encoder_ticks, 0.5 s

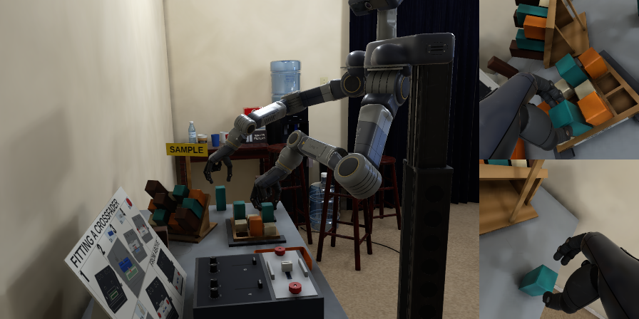R joints 31 74 -99 72 52 -47 43, 626 -119 966, 0 0 -100, 98 22 0, 52, tips 15 13 124, 24 80 125, 7 80 125, -10 40 66, -22 39 59. L joints 53 45 -105 111 8 -83 72, 437 126 938, 0 0 -100, -99 -16 0, 32, tips 15 -23 124, 24 -70 125, 6 -70 125, -10 -43 56, -22 -41 51. Torso joints 696. Base. Camera 405 1406 1378, 9 -97 -21, -100 -8 -4
2401,2890,927,2869,2640,1511,2542,52,15,13,124,24,80,125,7,80,125,-10,40,66,-22,39,59,2649,2555,852,3311,2135,1103,2871,32,15,-23,124,24,-70,125,6,-70,125,-10,-43,56,-22,-41,51,696,0,0,2048

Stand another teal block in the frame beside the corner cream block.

2401,2890,927,2869,2640,1511,2542,52,15,13,124,24,80,125,7,80,125,-10,40,66,-21,39,59,2652,2552,846,3307,2130,1109,2872,34,15,-21,124,24,-72,125,6,-72,125,-10,-44,56,-21,-41,51,696,0,0,2048
